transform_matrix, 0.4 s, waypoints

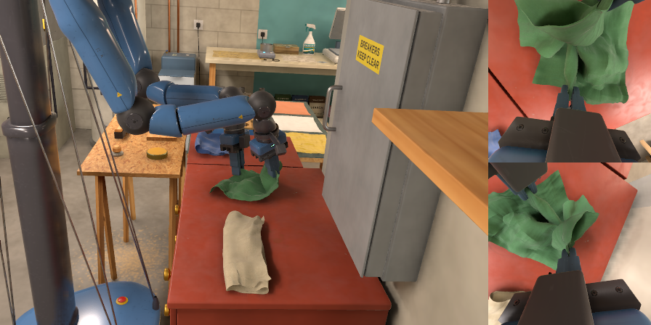R 603 -141 1002, 25 23 -94, 83 44 33, 2. L 508 -46 958, 14 -14 -98, -61 -79 2, 9. Base. Camera 418 -1292 1530, 8 91 -40, 100 -6 6
right matrix: -0.491 0.834 0.252 0.603 0.868 0.443 0.226 -0.141 0.077 0.330 -0.941 1.002; gripper: 0.002
left matrix: 0.781 -0.609 0.139 0.508 -0.594 -0.793 -0.136 -0.046 0.193 0.023 -0.981 0.958; gripper: 0.009
base: 0.000 0.000 0.000

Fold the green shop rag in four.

right matrix: -0.307 0.918 0.251 0.619 0.937 0.246 0.246 -0.146 0.164 0.311 -0.936 0.978; gripper: 0.000
left matrix: 0.780 -0.610 0.141 0.509 -0.595 -0.792 -0.137 -0.047 0.195 0.023 -0.981 0.960; gripper: 0.000
